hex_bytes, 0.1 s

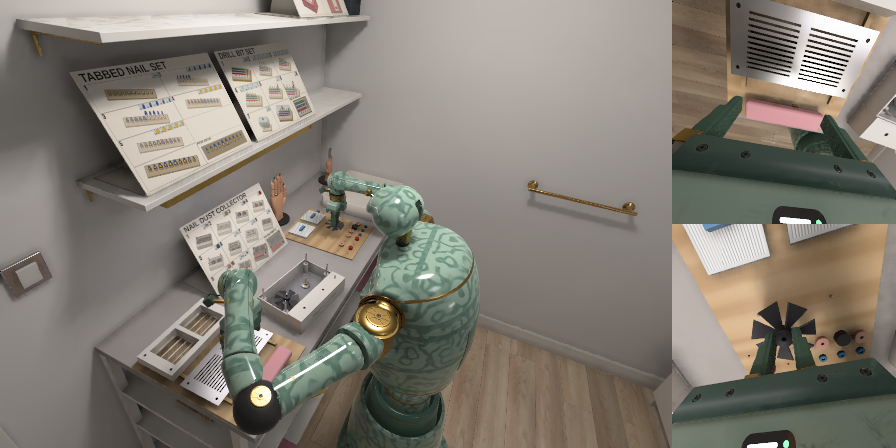R 55 885 1369, 0 100 1, 42 -1 91, 23. L -197 817 636, -1 100 -1, 43 1 90, 110. Base. Camera 971, 4 55 84, 100 -7 0

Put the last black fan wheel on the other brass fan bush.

7A16DD7CC800800800FFF800800800800800800000800800800
